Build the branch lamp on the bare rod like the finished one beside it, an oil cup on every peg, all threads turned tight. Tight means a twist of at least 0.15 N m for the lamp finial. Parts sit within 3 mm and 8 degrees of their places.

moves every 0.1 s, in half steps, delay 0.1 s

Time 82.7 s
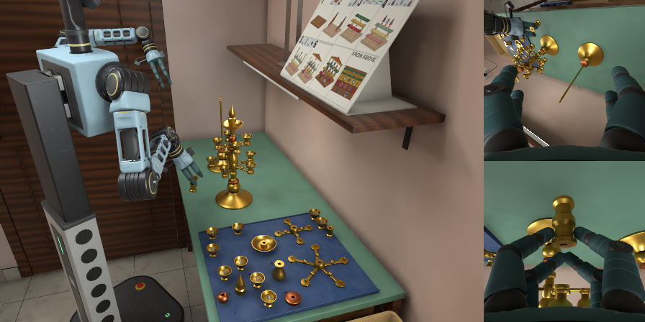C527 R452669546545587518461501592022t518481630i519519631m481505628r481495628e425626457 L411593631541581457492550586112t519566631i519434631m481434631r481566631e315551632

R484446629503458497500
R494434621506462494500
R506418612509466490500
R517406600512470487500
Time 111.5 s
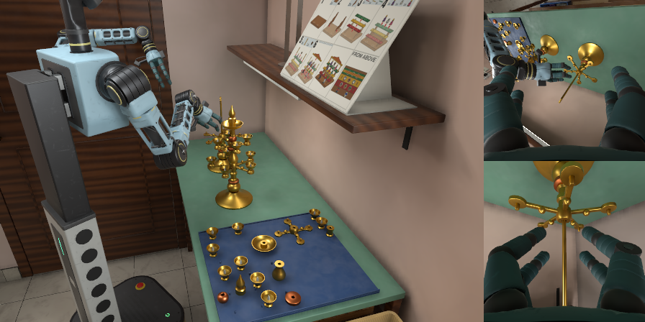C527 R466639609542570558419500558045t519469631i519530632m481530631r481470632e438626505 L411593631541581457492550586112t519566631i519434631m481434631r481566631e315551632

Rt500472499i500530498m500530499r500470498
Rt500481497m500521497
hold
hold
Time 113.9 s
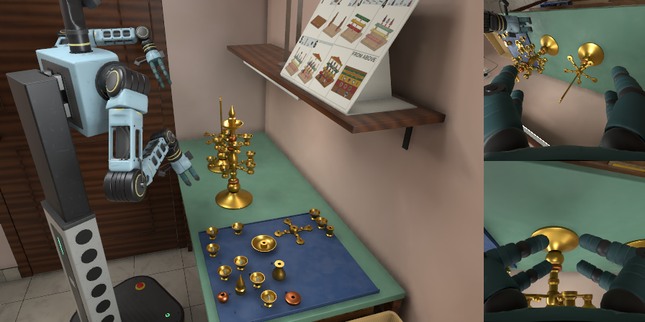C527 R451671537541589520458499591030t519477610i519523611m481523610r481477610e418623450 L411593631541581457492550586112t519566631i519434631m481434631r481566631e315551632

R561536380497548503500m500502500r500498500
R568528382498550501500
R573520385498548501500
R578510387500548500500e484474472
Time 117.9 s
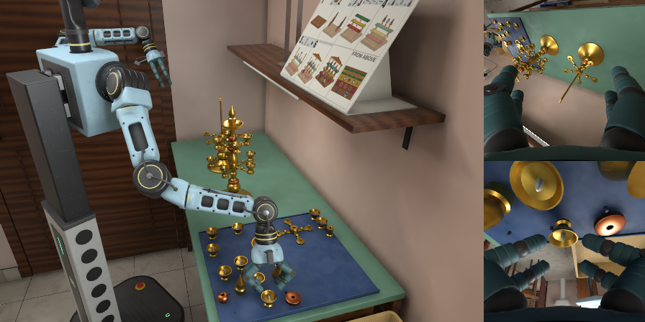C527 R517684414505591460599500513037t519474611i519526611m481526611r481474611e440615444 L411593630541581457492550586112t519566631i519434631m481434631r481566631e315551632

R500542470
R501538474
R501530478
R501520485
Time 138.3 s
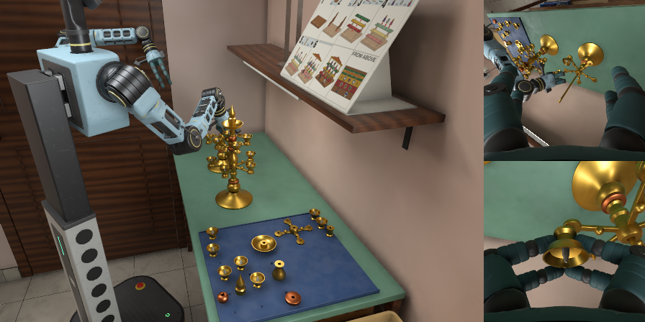C527 R488651601534591523444500583014t519486608i519516609m481508605r481492605e450617516 L411593631541581457492550586112t519566631i519434631m481434631r481566631e315551632

hold
hold
R501502496
hold
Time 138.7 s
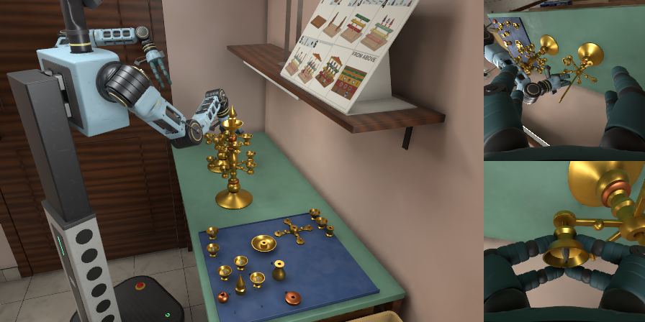C527 R490653605534591522445500583014t519486608i519516609m481508605r481492605e450614520 L411593631541581457492550586112t519566631i519434631m481434631r481566631e315551632

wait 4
R501498496
hold
hold
R501500497
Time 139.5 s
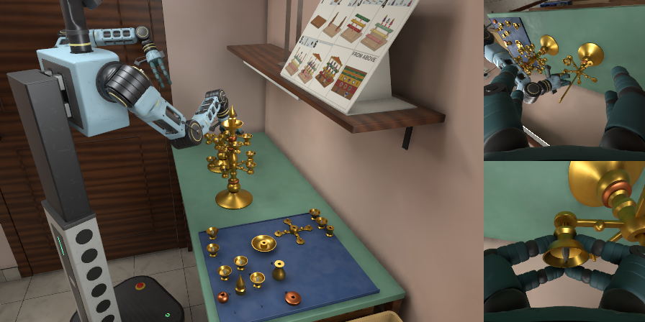C527 R490654605534591522445500583014t519486608i519516609m481508605r481492605e450614520 L411593631541581457492550586112t519566631i519434631m481434631r481566631e315551632

R501504497
R499508498
R499512498
R499514496
R501514496
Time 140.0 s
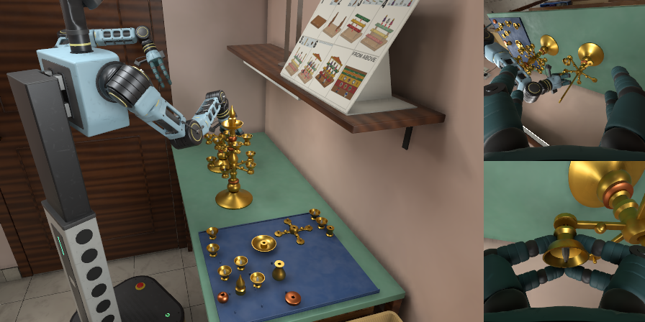C527 R490655605534591522445500583014t519486608i519516609m481508605r481492605e450614520 L411593631541581457492550586112t519566631i519434631m481434631r481566631e315551632

R501512496
R501508497
hold
hold
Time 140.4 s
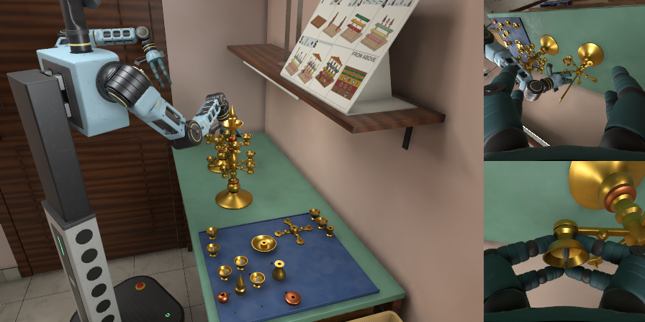C527 R490657605534591522445500583014t519486608i519516609m481508605r481492605e450614519 L411593631541581457492550586112t519566631i519434631m481434631r481566631e315551632

R499500496
hold
hold
hold
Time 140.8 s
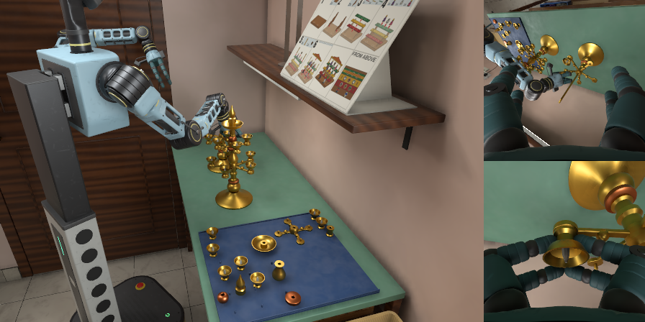C527 R490658605534591522445500583014t519486608i519516609m481508605r481492605e450614519 L411593631541581457492550586112t519566631i519434631m481434631r481566631e315551632

R481500488t500504498i500492495
R459500481
R433500479
R421498486
R413498499
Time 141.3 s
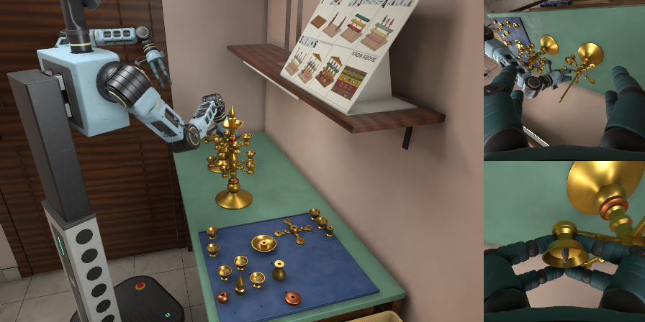C527 R485658603534591522445500583014t519486609i519516609m481508605r481492605e447617517 L411593631541581457492550586112t519566631i519434631m481434631r481566631e315551632

R413500512
R417500530
R426500541
R440498545
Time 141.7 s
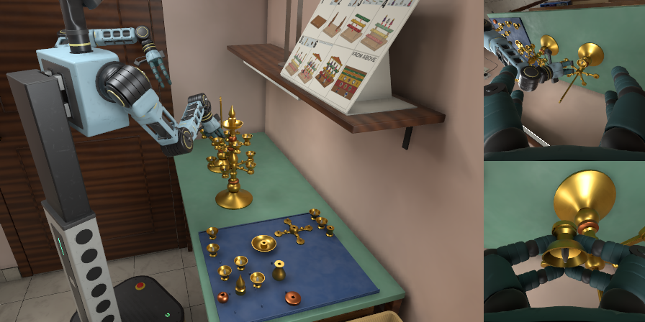C527 R470658605534591522445500583014t519486609i519516609m481508605r481492605e441620517 L411593631541581457492550586112t519566631i519434631m481434631r481566631e315551632

R455498541
R475500526
R490498512
hold
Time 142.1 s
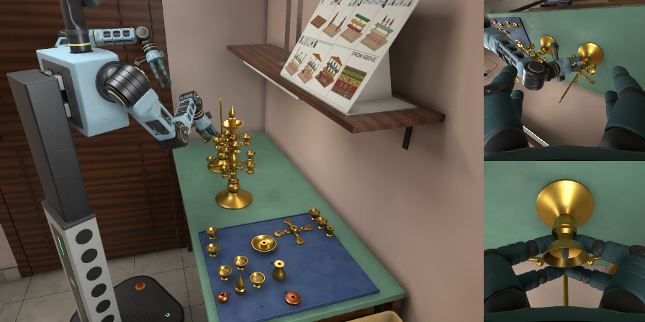C527 R462658613534591522445501583014t519486609i519516609m481508605r481492605e437617524 L411593631541581457492550586112t519566631i519434631m481434631r481566631e315551632

hold
hold
R501500496500502500500t500503498i500494497
R501498496500504500500t500501499i500498499
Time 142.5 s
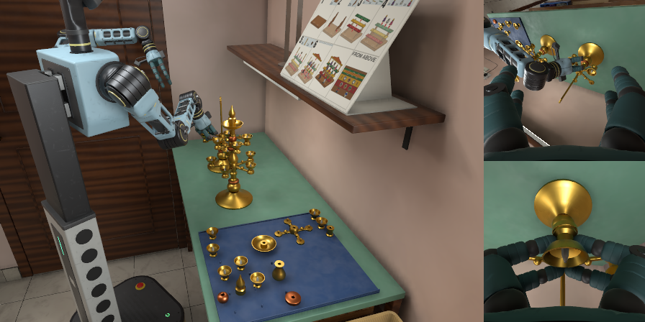C527 R461658613534591522445500583014t519486609i519516609m481508605r481492605e437617524 L411593631541581457492550586112t519566631i519434631m481434631r481566631e315551632

R501498496500506500500t500499500i500501500m500501500r500499500
R501498496500506500500t500497500i500503500m500503500r500497500
R501498496500506500500t500495500i500505500m500506500r500494500
R498498494500506500500t500486503i500514504m500516505r500484505
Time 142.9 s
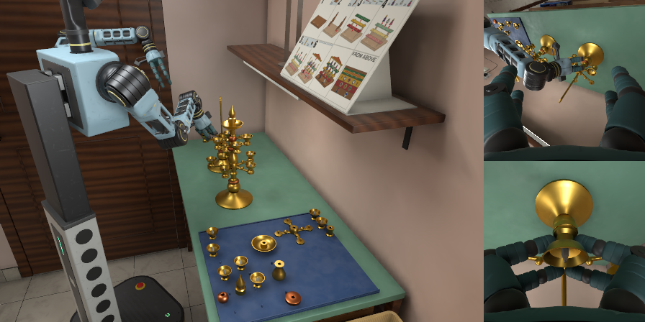C527 R461658613535591521447500585017t519484609i519518609m481509605r481491605e437616525 L411593631541581457492550586112t519566631i519434631m481434631r481566631e315551632

R482490485t500488503i500511504m500516506r500484506
R463484475t500492502i500506502m500513505r500487505
R447474466t500499501m500508503r500492503
R443468459
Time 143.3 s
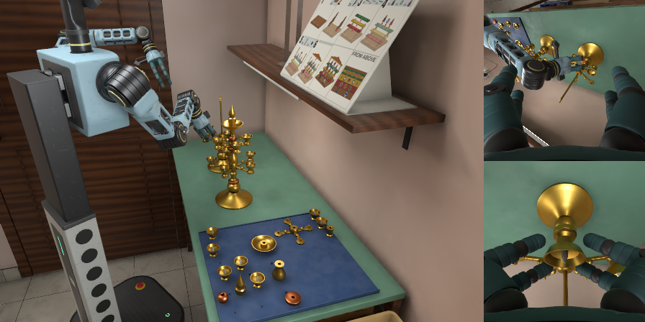C527 R459657611535591520449501586039t519473612i519528613m481523610r481477610e436617524 L411593631541581457492550586112t519566631i519434631m481434631r481566631e315551632

R447472447501504497500
R460482429502508495500
R476500404504514492500
R492516382505520490500
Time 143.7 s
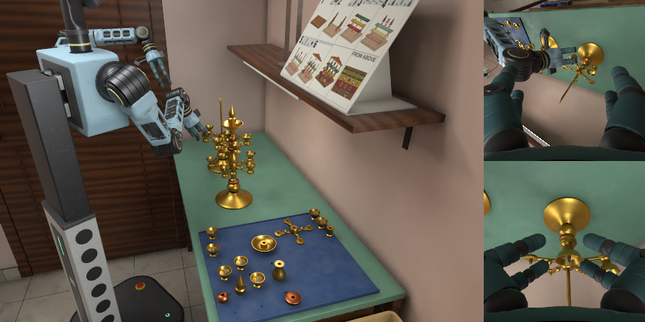C527 R450652603537591521451500587039t519473612i519528612m481527612r481473612e433622518 L411593631541581457492550586112t519566631i519434631m481434631r481566631e315551632

R503528367505526490500
R510534361505530490500
R515540363502532493500
R519544364501536496500
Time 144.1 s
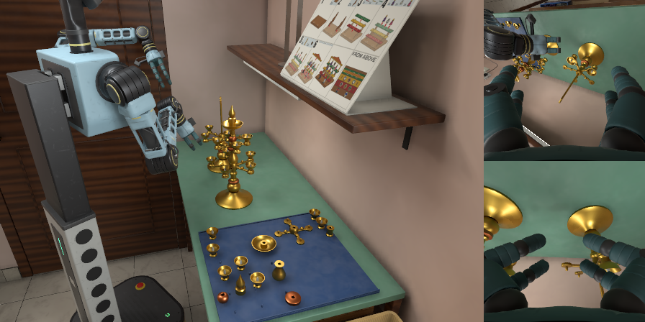C527 R449655583544588519462499593039t519473612i519528612m481527612r481473612e431629499 L411593631541581457492550586112t519566631i519434631m481434631r481566631e315551632

R522546367498540501500
R522548365497544503500
R518546366498546505500
R513544364498548505500
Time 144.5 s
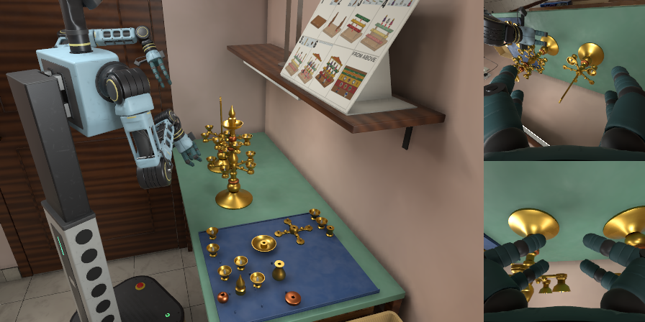C527 R452663560548587509483499599039t519473612i519528612m481527612r481473612e429631480 L411593631541581457492550586112t519566631i519434631m481434631r481566631e315551632

R508540363499548503500
R505538360499548503500
R507536359499548503500
R511532360499550503500e480462407
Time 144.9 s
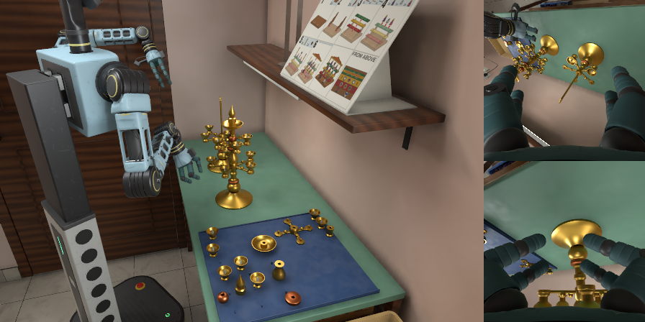C527 R454669540546589497507499600039t519473612i519528612m481527612r481473612e424628463 L411593631541581457492550586112t519566631i519434631m481434631r481566631e315551632

R525526362499550504500e484456414
R539522365499548504500
R550518367498548501500
R555518370496546495500
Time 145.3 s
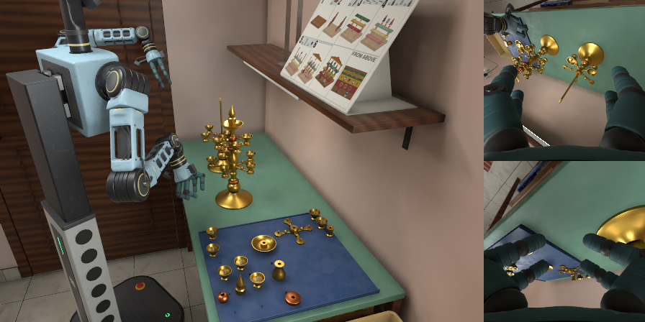C527 R457675514540590484538500592039t519473612i519528612m481527612r481473612e421621447 L411593631541581457492550586112t519566631i519434631m481434631r481566631e315551632

R554522377495542491500
R551526388492536490500
R544530414492526490500
R534530441
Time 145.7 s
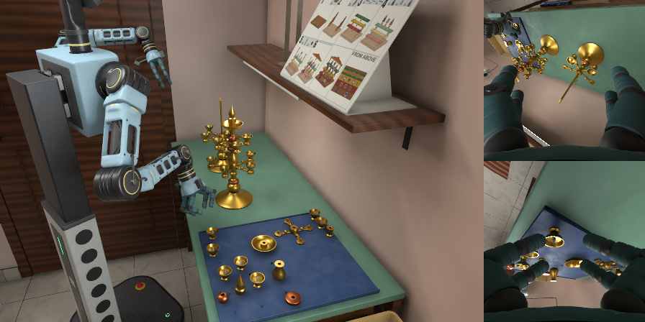C527 R466679493537588472560500580039t519473612i519528612m481527612r481473612e418614438 L411593631541581457492550586112t519566631i519434631m481434631r481566631e315551632

R520522467
R509512484499502498500
hold
hold
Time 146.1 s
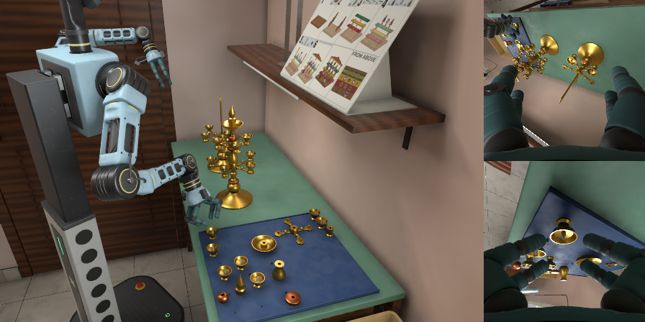C527 R470683485538587468565500576039t519473612i519528612m481527612r481473612e418613437 L411593631541581457492550586112t519566631i519434631m481434631r481566631e315551632

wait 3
R500500500
R498500501
hold
hold
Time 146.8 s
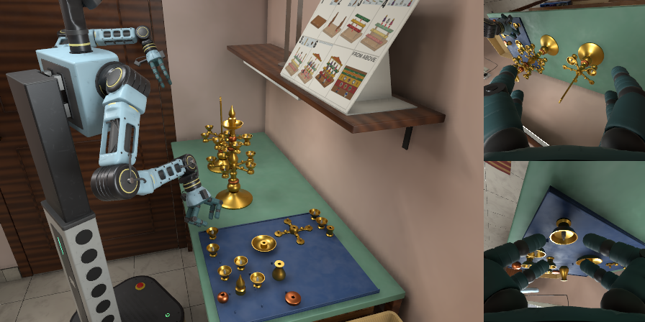C527 R470683485538587468565500576039t519473612i519528612m481527612r481473612e418613437 L411593631541581457492550586112t519566631i519434631m481434631r481566631e315551632

hold
R506510494
R514520486t500502499i500496499m500496499r500504499
R522532479t500499500i500499500m500500499r500500499
R525538476t500502499i500497499m500497499r500503499
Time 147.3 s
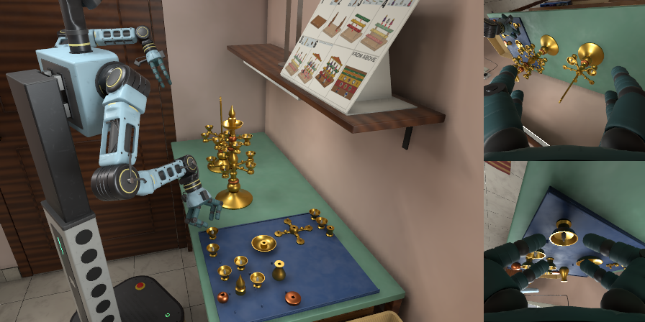C527 R471684485538587467565500576038t519473612i519527612m481527612r481473612e418613437 L411593631541581457492550586112t519566631i519434631m481434631r481566631e315551632

R524538477t500499500i500501500m500501500r500499500
R522536477t500502499i500498499m500498499r500502499
R517528483t500499500i500501500m500501500r500499500
R514520486500500500500t500500499i500501499
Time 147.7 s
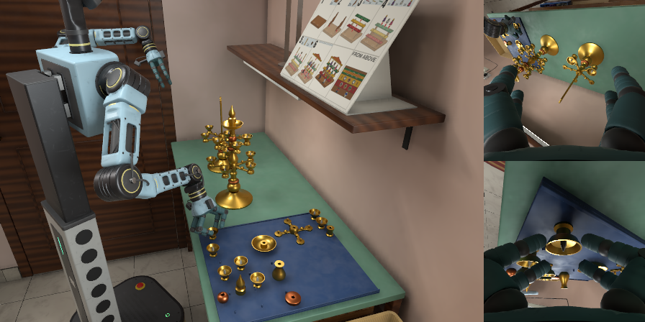C527 R475691481538587467565500576036t519474611i519526611m481525611r481475611e420613437 L411593631541581457492550586112t519566631i519434631m481434631r481566631e315551632

R508512493
hold
hold
hold
